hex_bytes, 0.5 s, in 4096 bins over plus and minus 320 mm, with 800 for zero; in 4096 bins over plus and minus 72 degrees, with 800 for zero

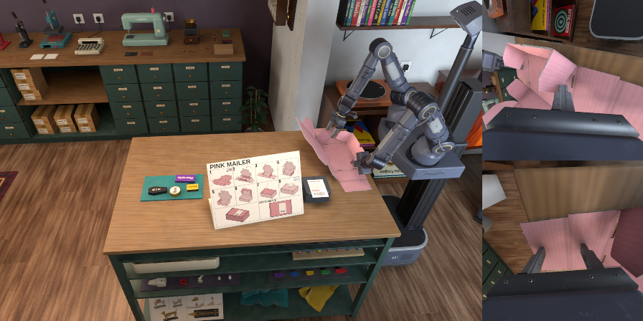R 545 1232 1675, -31 95 -4, 13 0 -99, 70. L 609 1205 1354, -10 72 69, 10 70 -71, 0. Base. Camera 1249, 0 66 75, 100 -1 0

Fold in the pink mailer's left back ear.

8008018008008008005DF5C49886A568F750715FFF800800800
